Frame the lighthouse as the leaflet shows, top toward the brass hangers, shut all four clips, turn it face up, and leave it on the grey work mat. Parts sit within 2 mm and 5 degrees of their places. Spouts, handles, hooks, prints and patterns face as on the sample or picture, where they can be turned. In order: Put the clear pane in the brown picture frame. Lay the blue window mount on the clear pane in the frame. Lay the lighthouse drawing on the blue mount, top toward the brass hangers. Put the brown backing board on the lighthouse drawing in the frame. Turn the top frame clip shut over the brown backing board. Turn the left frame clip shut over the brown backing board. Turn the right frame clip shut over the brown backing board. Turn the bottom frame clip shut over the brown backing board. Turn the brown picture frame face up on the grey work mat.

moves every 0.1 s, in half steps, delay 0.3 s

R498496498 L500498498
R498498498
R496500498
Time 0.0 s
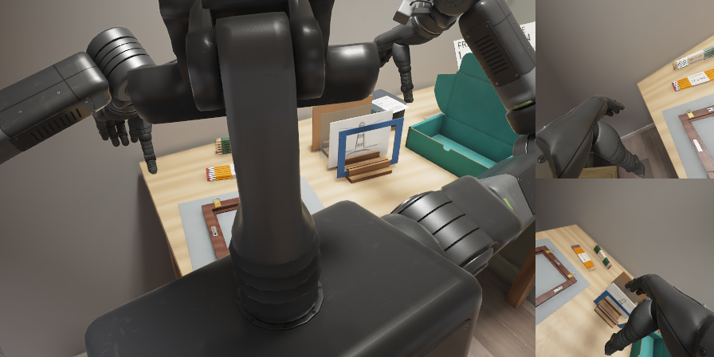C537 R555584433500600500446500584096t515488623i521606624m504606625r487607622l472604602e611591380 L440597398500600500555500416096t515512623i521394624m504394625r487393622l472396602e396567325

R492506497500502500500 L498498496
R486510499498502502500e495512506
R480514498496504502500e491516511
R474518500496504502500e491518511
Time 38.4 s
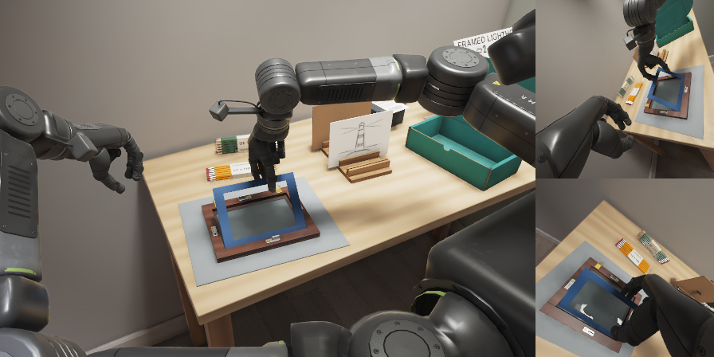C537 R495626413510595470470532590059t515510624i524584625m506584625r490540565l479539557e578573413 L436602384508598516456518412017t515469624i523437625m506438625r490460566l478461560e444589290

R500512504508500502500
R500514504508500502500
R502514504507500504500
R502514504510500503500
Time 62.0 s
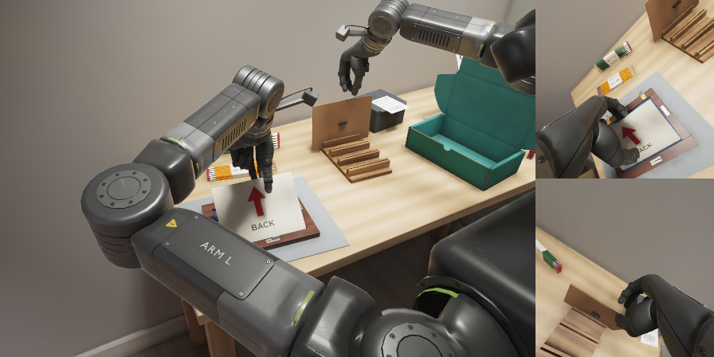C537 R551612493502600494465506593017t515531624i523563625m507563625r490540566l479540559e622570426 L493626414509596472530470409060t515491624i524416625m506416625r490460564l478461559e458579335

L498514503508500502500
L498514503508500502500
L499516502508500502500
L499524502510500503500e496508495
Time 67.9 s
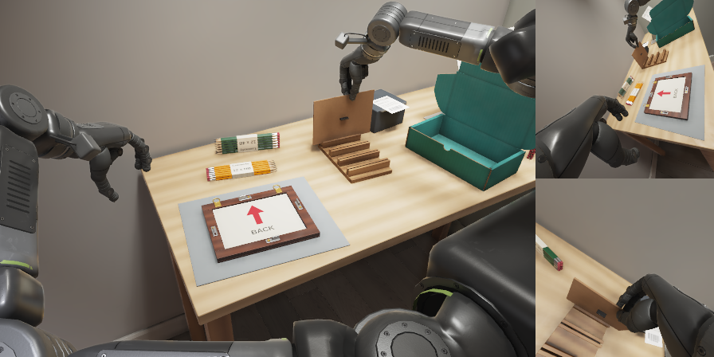C537 R551615493502600494465506593000t515538624i524551625m506551626r490543556l478542551e623572426 L437602384508598516456518412060t515491624i524416625m506416625r490460566l478461560e444585289

R442482416490500494500
R438490410490500494500
R436494406490502494500e459482491
R439498405490502497500e455482490
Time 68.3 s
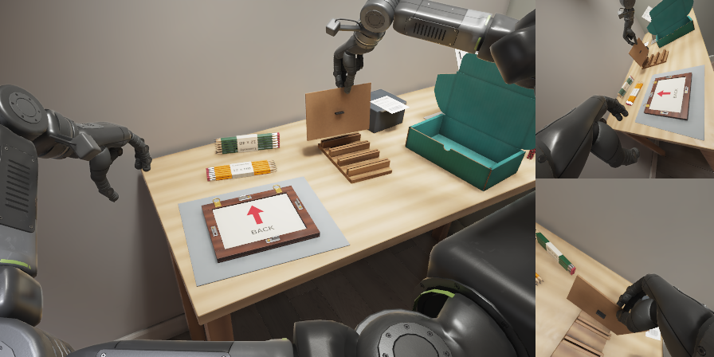C537 R544607483504599491466510593000t515538624i524552625m506550626r490543556l478542551e619567425 L437602384508598516456518412060t515491624i524416625m506416625r490460566l478461560e444584288

R439500405490500497500e451484489 L503496499
R439502408490500497500
R439506408490500494500
R439506408490502494500
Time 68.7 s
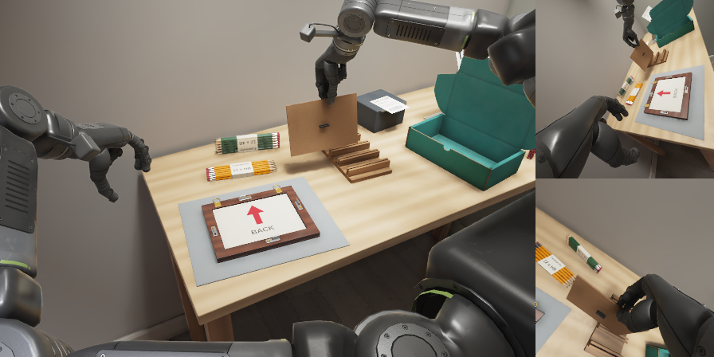C537 R531606465507599484467517593000t515538624i524552625m506550625r490543556l478542551e612564423 L437602384508598516456518412060t515491624i524416625m506416625r490460566l478461560e444585288

R438508407489502496500
R439510408490500497500t500515495e437498481
R441512409490500497500e435498477
R441512409489500496500e433498471
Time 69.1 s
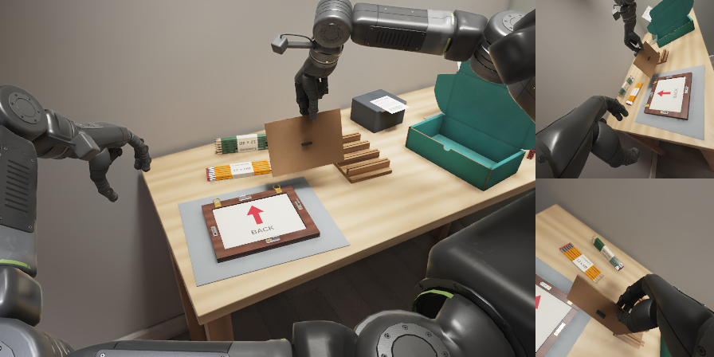C537 R519608447510597478468524592000t515538624i524552625m506550625r490543556l478542551e602562420 L437602384508598516456518412060t515491624i524416625m506416625r490460566l478461560e444585288

R440516411489502496500
R441518414489502496500
R446522417489502496500
R458524432490500497500
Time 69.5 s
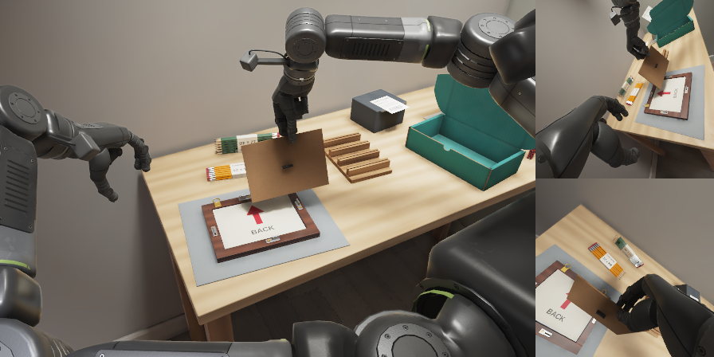C537 R507610429513595471469532590000t515538624i524552625m506550626r490543556l478542551e590562416 L437602384508598516456518412060t515491624i524416625m506416625r490460566l478461560e444584288

R473524455492500498500e459532484
R488516477494500499500e474528492
R496510491
R500502496
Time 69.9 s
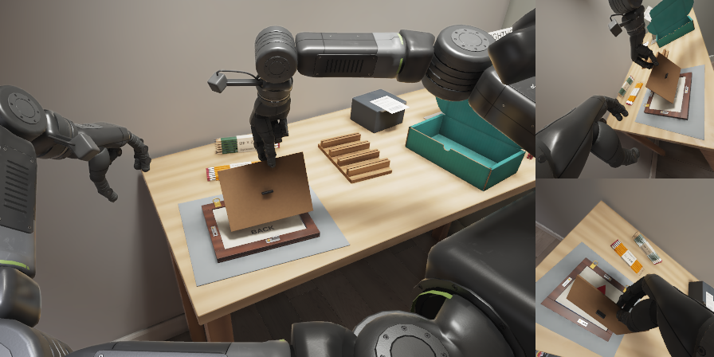C537 R497615414516592465471538588000t515538624i524552625m506550626r490543556l478542551e577565410 L437602384508598516456518412060t515491624i524416625m506416625r490460566l478461560e444584289

hold
hold
hold
hold
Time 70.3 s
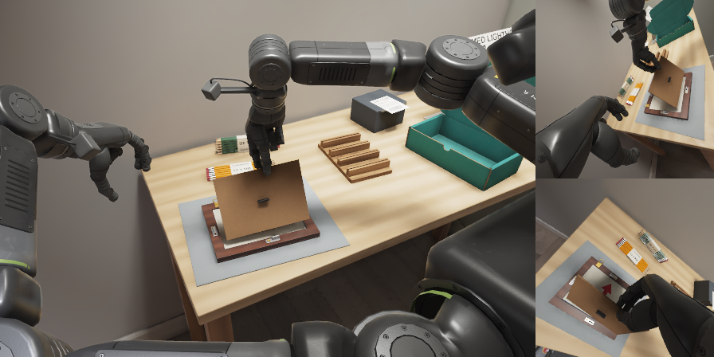C537 R495617412516591463471541587000t515538624i524552625m506550626r490543556l478542551e575568409 L437602384508598516456518412060t515491624i524416625m506416625r490460566l478461560e444585289

R503506499502492505500
R501514498502486508500
R502516497502488508500
R501510494
R501504494
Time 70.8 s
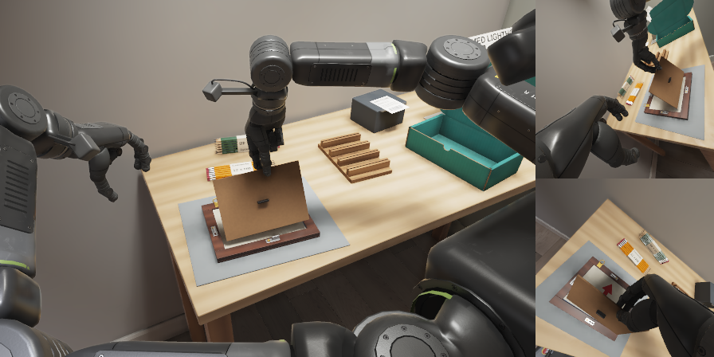C537 R495618412515592464468539586000t515538624i524552625m506550626r490543556l478542551e575568410 L437602384508598516456518412060t515491624i524416625m506416625r490460566l478461560e444585289

R498504495
R498502496
R498502499
R501502498499500502500
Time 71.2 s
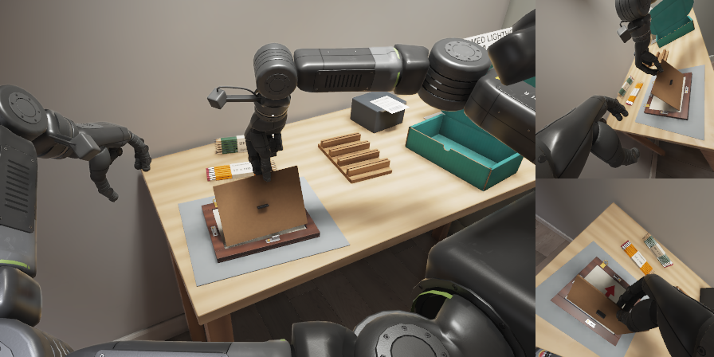C537 R495620411515592465464538585000t515538624i524552625m506550626r490543556l478542551e577570411 L437602384508598516456518412060t515491624i524416625m506416625r490460566l478461560e444585289

R505504498498502503500
R510502499499502506500
R513502498499502506500
R510500499
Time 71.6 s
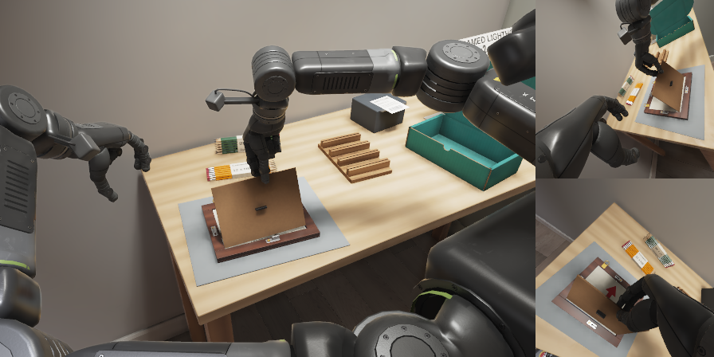C537 R494621411514592464464538585000t515538624i524552625m506550626r490543556l478542551e576571411 L437602384508598516456518412060t515491624i524416625m506416625r490460566l478461560e444585289

hold
hold
R503498499t500511496i498495498m500494497
Rt500504499i499498499m500498499
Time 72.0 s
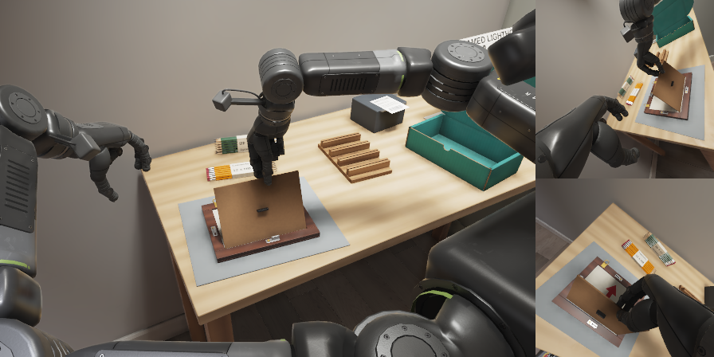C537 R495622411511593464464538585000t515538624i524552625m506550626r490543556l478542551e579571413 L437602384508598516456518412060t515491624i524416625m506416625r490460566l478461560e444585289

R503500499500502500500t500499500i500501500m500501500
R503500499499502497500t500499500i501501500
R504498498499504497500t500498500i501502500m500502500
R504494498501504498500t500498500i500503500m500502500
R502496501503504499500t500494500i500506500m500508500r500499501l500499501
R502500504505504498500t500489500i500512500m500514499r500499502l500500503
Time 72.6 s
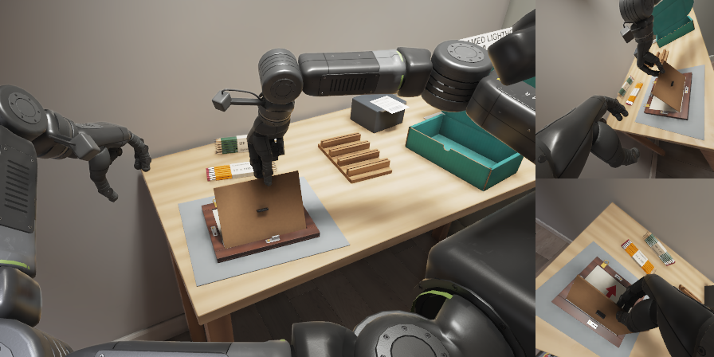C537 R495622411511592463465538585001t515536624i524553625m506552626r490543556l478542551e579571413 L437602384508598516456518412060t515491624i524416625m506416625r490460566l478461560e444585289

R502504505505504498500t500485500i500515500m500518499r500498506l500499504
R502504505507504499500t500483500i500517501m500519500r500499504l501498506
R499506506506504501500t500482500i500519500m500519500r500498507
R499506506506504501500i500514500r500499505l500499502
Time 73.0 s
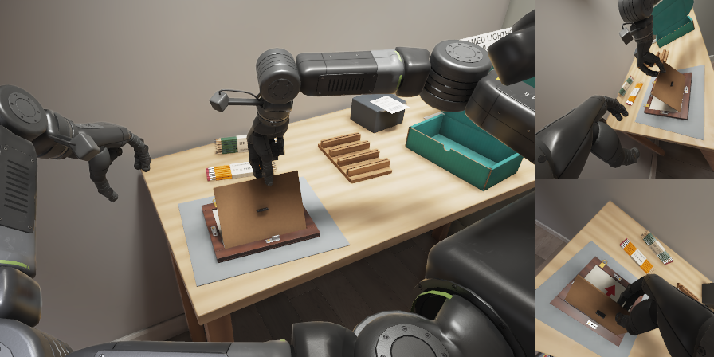C537 R495622411511593464467537587013t515531624i524559625m506559626r490542557l478542552e578571412 L437602384508598516456518412060t515491624i524416625m506416625r490460566l478461560e444585289

R501508507506504501500t500494500l500500502
R502508505508502502500r500500502
R502510505508500502500
R500510504508500502500
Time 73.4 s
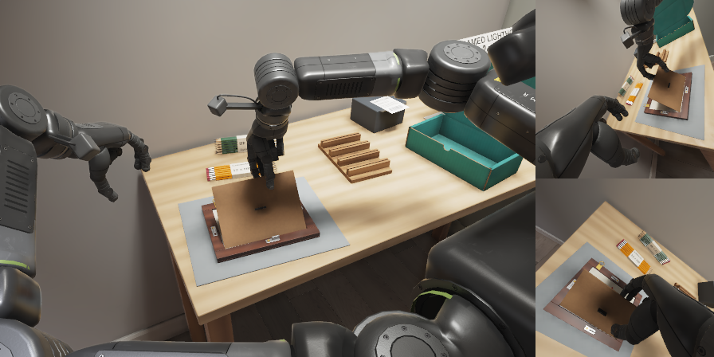C537 R494624413510594468470534589056t515511625i524581625m506582625r490540564l478540557e577571412 L437602384508598516456518412060t515491624i524416625m506416625r490460566l478461560e444585289

R500512504508500502500l501499501
R501512503510500503500
R502514504510500503500
R502514504507500504500
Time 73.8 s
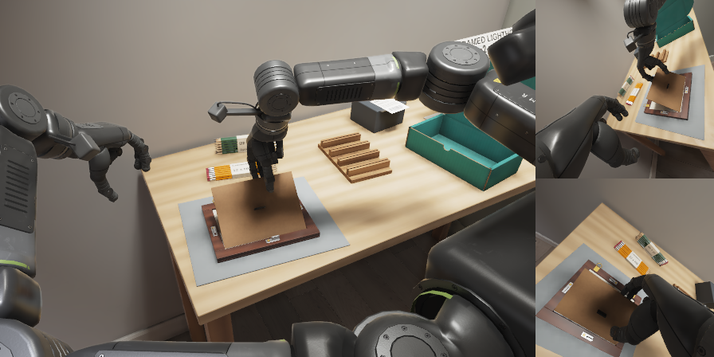C537 R494626414509596473470529591060t515510625i524584625m506584625r490540566l478540559e577572412 L437602384508598516456518412060t515491624i524416625m506416625r490460566l478461560e444585289

R502514504507500504500
R502516504508500502500
R500524504510500503500e495504497
R498532508511500504500
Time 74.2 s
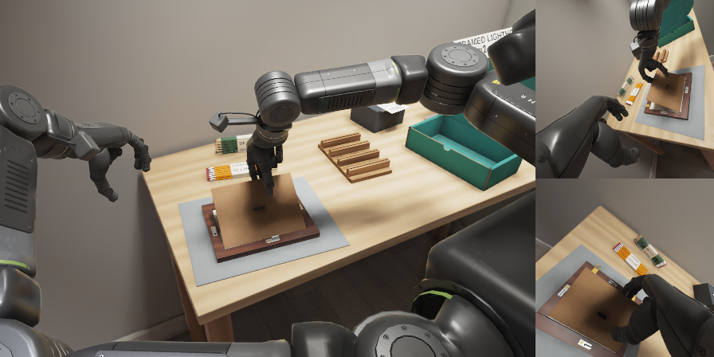C537 R494629415507597478470523593060t515510625i524584625m506584625r490540566l479539560e577572412 L437602384508598516456518412060t515491624i524416625m506416625r490460566l478461560e444585289

R499536511
R500536509
R501534507
R500532504
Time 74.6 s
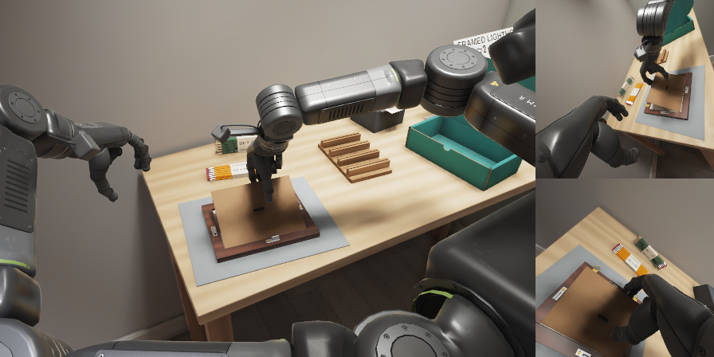C537 R493634417505599484469516594060t515510625i524584625m506584625r490540566l479539560e577573412 L437602384508598516456518412060t515491624i524416625m506416625r490460566l478461560e444584288

R501528503
R502522504
R502514505
R500504512
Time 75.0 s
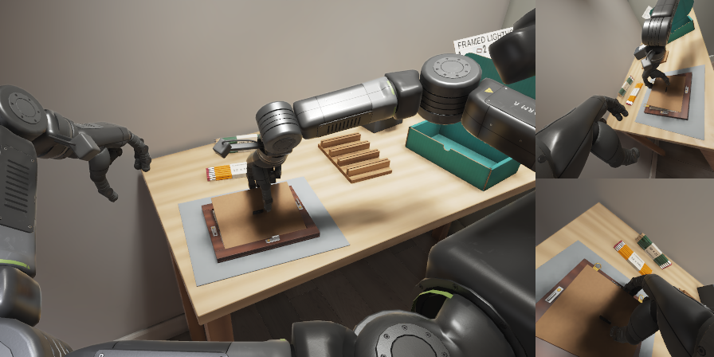C537 R492641419505599486469515594060t515510625i524584625m506584625r490540566l479539560e577578413 L437602384508598516456518412060t515491624i524416625m506416625r490460566l478461560e444584289

R497496514
R498492515
R498480512
R500468509i500501500
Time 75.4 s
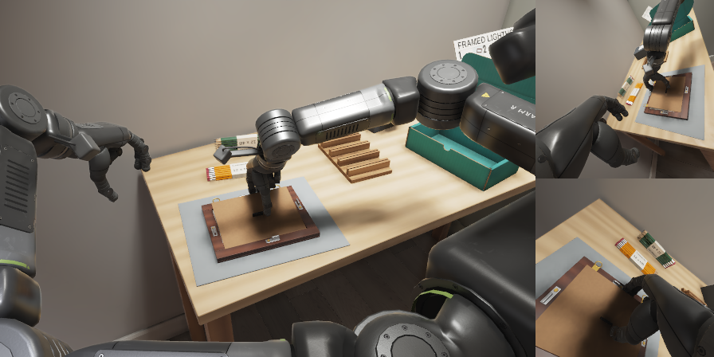C537 R492645420505599486469515594060t515510625i524584625m506584625r490540566l479539560e576580413 L437602384508598516456518412060t515491624i524416625m506416625r490460566l478461560e444584288

R500470504
hold
hold
hold
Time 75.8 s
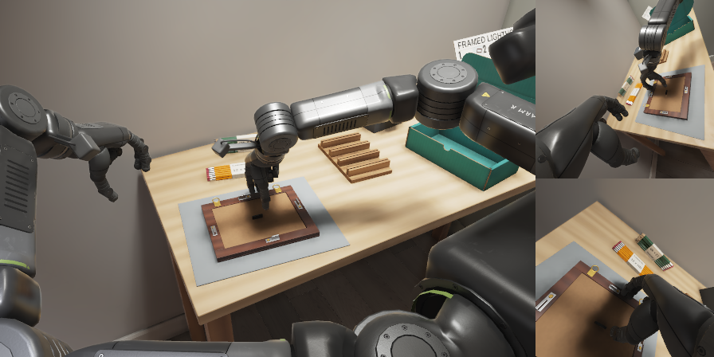C537 R491642423505599486469515594060t515510625i524584625m506584625r490540566l479539560e576579412 L437602384508598516456518412060t515491624i524416625m506416625r490460566l478461560e444584288

Rt505502500i500504500m500501500
Rt531518499i501516498m500512502r500500505l500500501
Rt551542486i502537490m500536498r498509535l500500514
Rt550564468i502547480m499550491r494551554l492521540
Rt520573455i501538478m498549482r492595533l481562538
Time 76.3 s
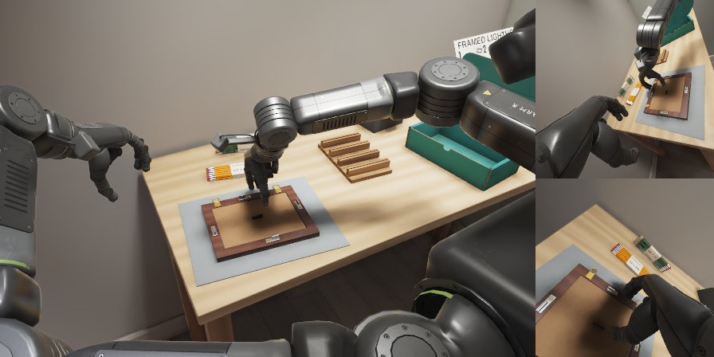C537 R491640423505599486469515594060t516510625i524585625m506584625r490540566l479539560e576578412 L437602384508598516456518412060t515491624i524416625m506416625r490460566l478461560e444584288

Rt492558460m498531483r494596498l480582511
Rt484533477i500508492m499513490r498560477l487560491
Rt492510492i499500501m500502498l497520490
Rt497495504i494477518m499477513r500496503l500502498
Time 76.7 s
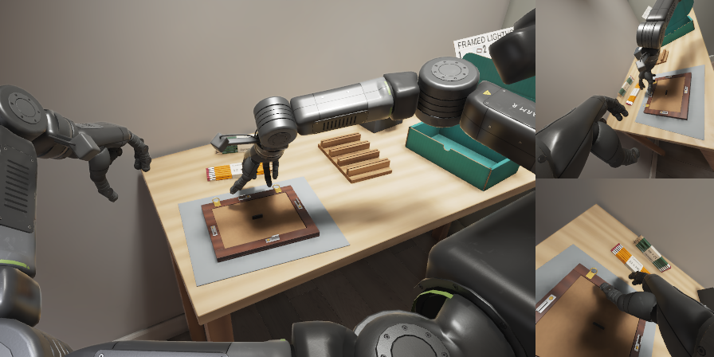C537 R491640423505599486469515594049t575569598i526632608m505634618r485584621l473557599e576578412 L437602384508598516456518412060t515491624i524416625m506416625r490460566l478461560e444584288

Rt493479513i491444527m499431513r502456521l502485509
Rt482465513i492421521m501404480r505411505l510444506
Rt470455503i497431506m502425457r507409467l517426479
Rt472462494m503464453r506441450l514442460
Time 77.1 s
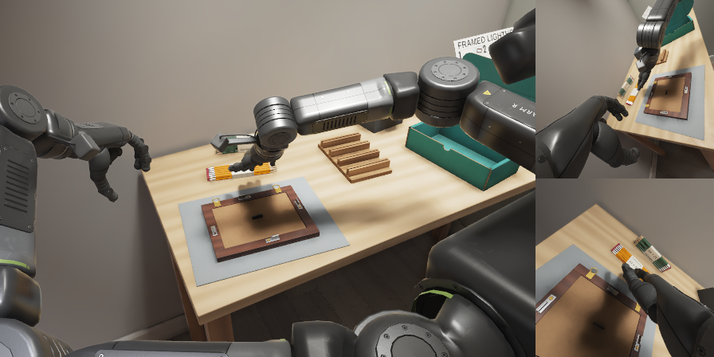C537 R491640423505599486469515594024t560600576i524635606m504642612r483642600l460614593e576578412 L437602384508598516456518412060t515491624i524416625m506416625r490460566l478461560e444584288

Rt480475495i501484497l510477464
Rt491490496i500496499
Rt497497498r500499494l501500494
Rt498499499i500498499r500500495 Lt504497501i500496500m500499500
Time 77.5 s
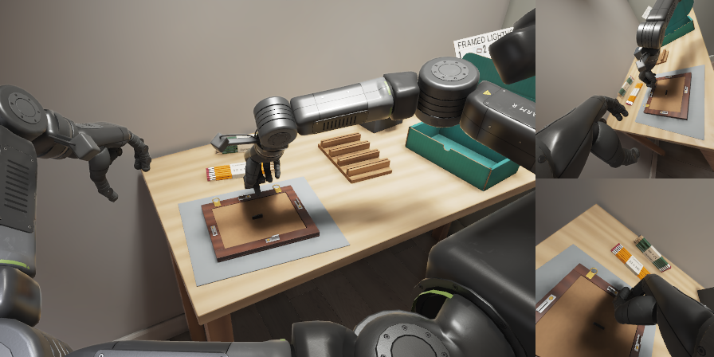C537 R491640423505599486469515594000t533556586i517553626m506546583r489542583l474541578e576578412 L437602384508598516456518412060t515491624i524416625m506416625r490460566l478461560e444584288

Rt499499499 Lt530481499i501484498m500488502r500501505l500500501
Rt497499498 Lt551457486i502463490m500464498r498491535l499500516
Ri500499500 Lt550436468i502454480m499450491r494448554l492477541
Ri500499500 Lt521427455i501462479m498451481r492404532l482434536
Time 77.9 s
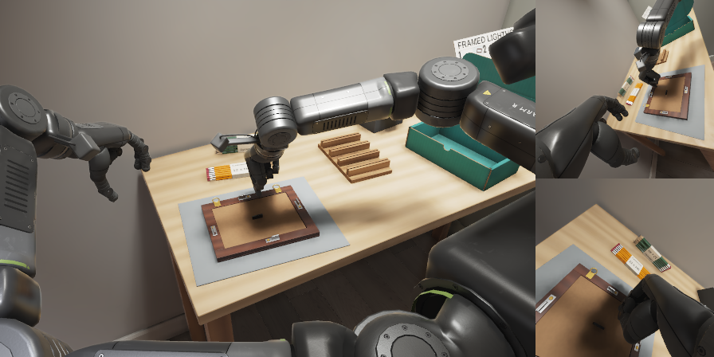C537 R491640423505599486469515594000t524545582i517549625m507544575r490540568l478538561e576578412 L437602384508598516456518412060t516491624i524415625m506416625r490460566l478461560e444584288

Lt490440459m498465479r494404498l482420510
Lt481466477i500491492m499482486l487439487
Lt487489494i499500500m499494495r500480484l496475485
Ri500501500 Lt497506506i494521516m499520513r500504503l499495496
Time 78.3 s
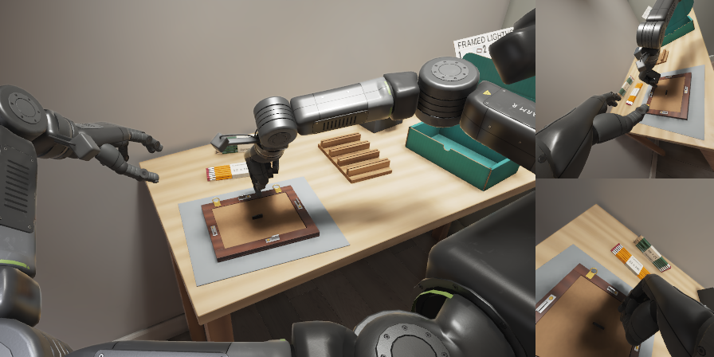C537 R491640423505599486469515594000t521544580i517548625m507544575r490540566l478539560e576578412 L437602384508598516456518412048t575430597i526369608m506366618r485415621l473440600e444584288

Lt495522512i491555527m499568519r502549521l501516511
Ri500501500 Lt485535512i492579521m501599488r506591502l510560512
Lt472545503i497572507m502583460r507591464l517578483
Ri500502501 Lt472539495i500542497m502542455r505555451l515562463
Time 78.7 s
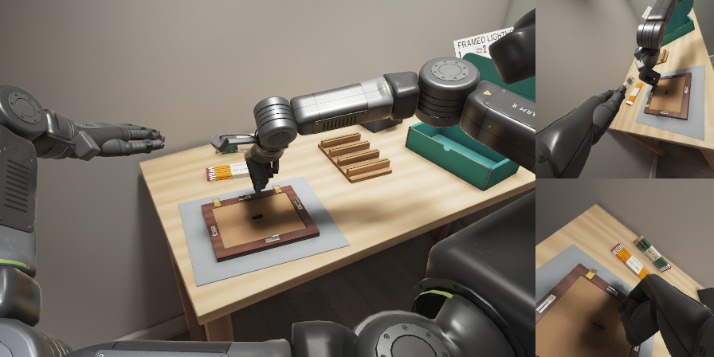C537 R491640423505599486469515594000t521544580i517547624m507544575r490540566l478539560e576578412 L437602384508598516456518412024t557398576i524365606m504353608r483358600l460380588e444584288

Ri500502501 Lt480524494m501510476r502516466l510524462
Lt491511497i501504499l504503484
Lt495503497i500503499m500501498r500501494l501501494
R502498501502500501500 L507502504501502498500t498502499m500500495r500500495l500500496
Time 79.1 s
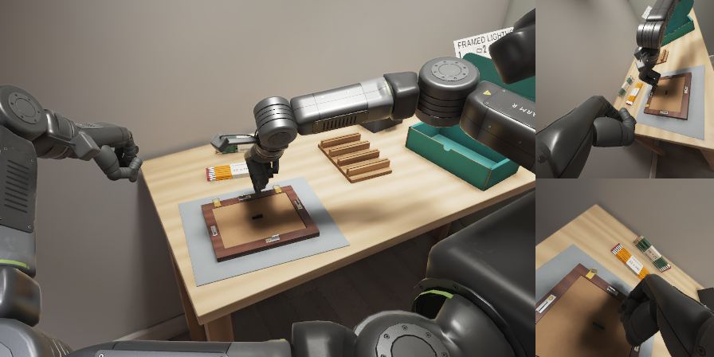C537 R491640423505599486469515594000t521544580i518546624m507544575r490540566l478539560e576578412 L437602384508598516456518412000t533443585i517448626m505455585r489458581l474458580e444584288

R498498503504498505500e498494499 L514512512501506494500t498502499
R494500506507496508500 L524528527504508489500t499502499
R491500508509494512500 L537546544504510484500i500499501
R487498511513492514500 L549560555506512481500
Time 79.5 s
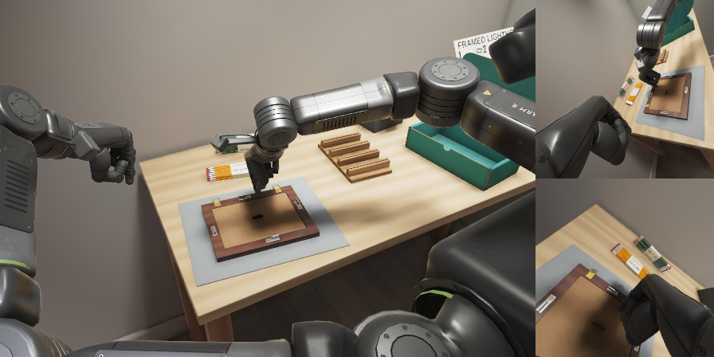C537 R491640423505599486469515594000t521544580i518547624m507544575r490540566l478539560e576578412 L437602384508598516456518412000t522454581i517453624m506456577r490460568l478462562e444584289

R484500512516490516500 L555568561506514481500
R481500512517490519500 L556572564506512481500e507538552
R481502512517490519500 L556572564505510482500
R481502512517490519500 L556572564505510482500
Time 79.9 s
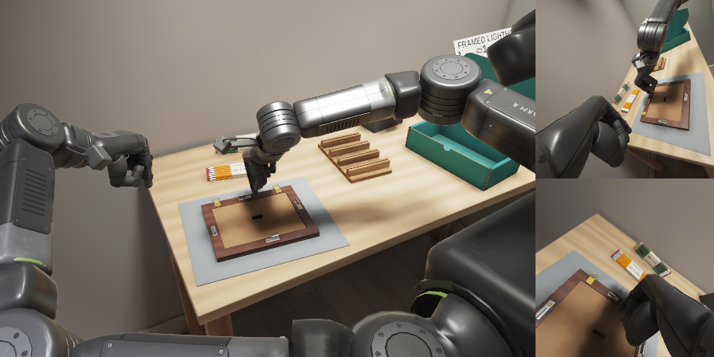C537 R489641425499600492465507593000t521544580i518547624m507544575r490540566l478539560e577578413 L443610392519597518452525416000t521456580i517452625m506456574r490460566l477461560e444589294

R481504512517490519500 L556574564505512482500
R483502513515490518500 L552572562505512482500
R487502511512492516500 L551570556504512481500
R492500507509494512500 L542558544504510484500
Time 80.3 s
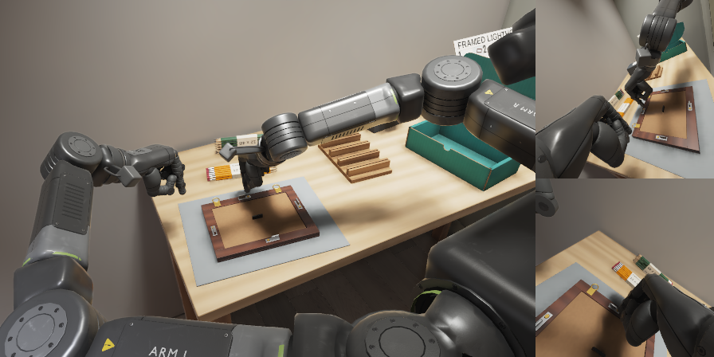C537 R484641428487599503459492591000t521544580i518547624m507544575r490540566l478539560e579579414 L454625405533593519449534421000t521456580i518453624m506456574r490460566l477461560e446597305

R494498503508496509500 L529544530502508488500
R496498502 L514524515502504492500
R500498500502498504500 L508512507500502496500
hold
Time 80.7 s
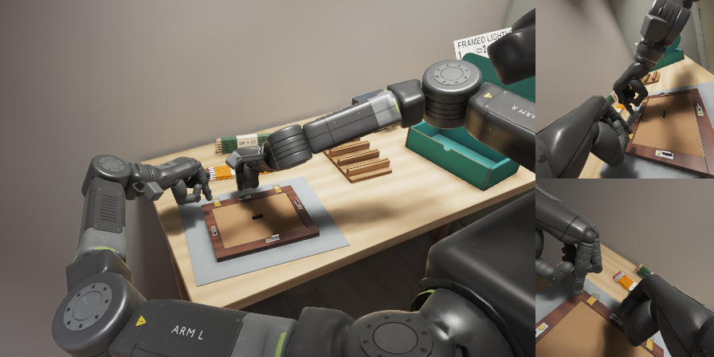C537 R480642430476597510455480587000t521544580i518547624m507544575r490540566l478539560e580581415 L464639416545587518448542426000t521456580i518453624m506456574r490460566l477461560e452607318

R503498499
L503498499
hold
R503498499
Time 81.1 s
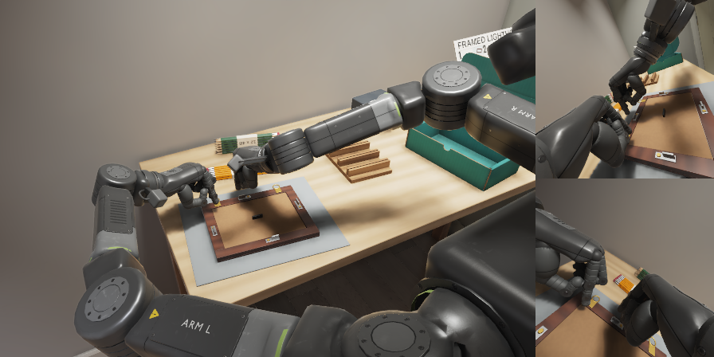C537 R479642431474596513454476586000t521544580i518547624m507544575r490540566l478539560e580582416 L466642418549585518448545427000t521456580i518453624m506456574r490460566l477461560e454610322

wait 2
R503502499 L503508499e503498506
R503508499 L501520498e505504507
R504512498 L502526497e505510507
R504512498 L502526497e506512506
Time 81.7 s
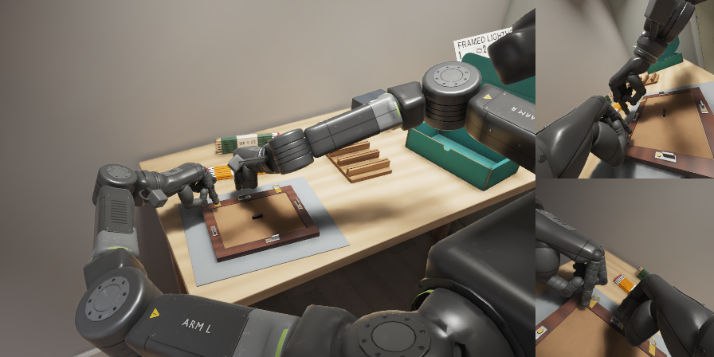C537 R479642431474596512454476586000t521544580i518547624m507544575r490540566l478539560e580582415 L466643418549585518448545427000t521456580i518453624m506456574r490460566l477461560e454610322

R502510497 L502522497e506512506
R503510495 L500522496e506512506
R505508487 L501526494500502500500e506512506
R507504479e497496498 L501532494
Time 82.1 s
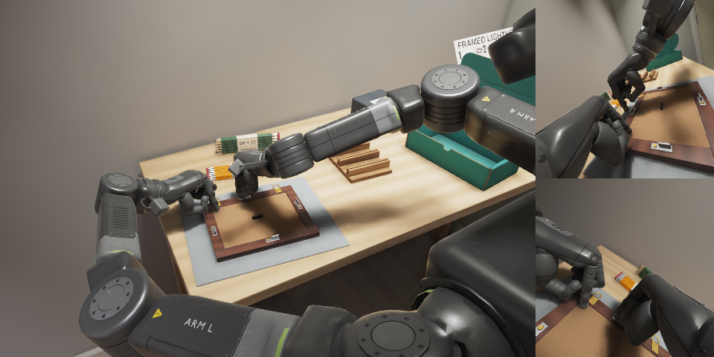C537 R480645431474596512455476586000t521544580i518547624m507544575r490540566l478539560e580583415 L466648418549585518448545427000t521456580i518453624m506456574r490460566l477461560e455611323

R509500475 L502532497i499500500
R514498476 L502532497496500502500
R519500483i499499500
R521500491 Li500503499
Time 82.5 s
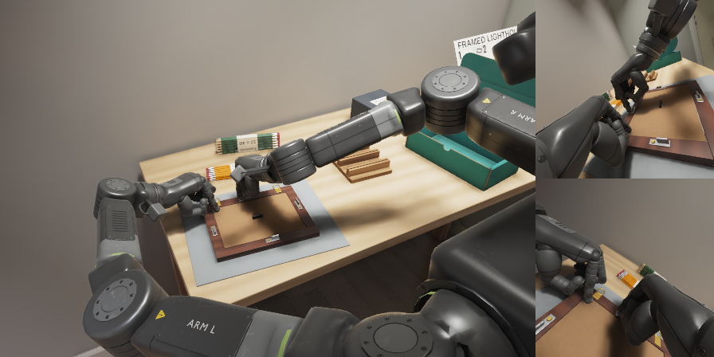C537 R480646428473596513454476586000t521544580i518549625m507544575r490540566l478539560e580584415 L465648417550584519448547429000t521456580i517450625m506456574r490460566l477461560e455612323

R520500497 Li501505499
R516500500 Li501506498
R511500501
R510500503501500498500
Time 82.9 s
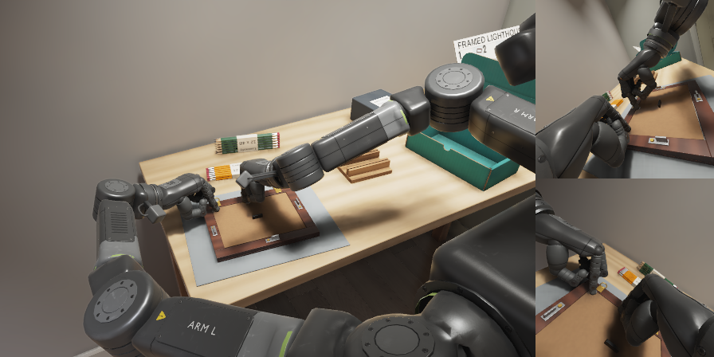C537 R484646424473596513455476586000t521544580i517548624m507544575r490540566l478539560e581583416 L465648417551584520448548429000t521456580i516448626m506456574r490460566l477461560e455612323

hold
R504500505 Li500506498
hold
hold
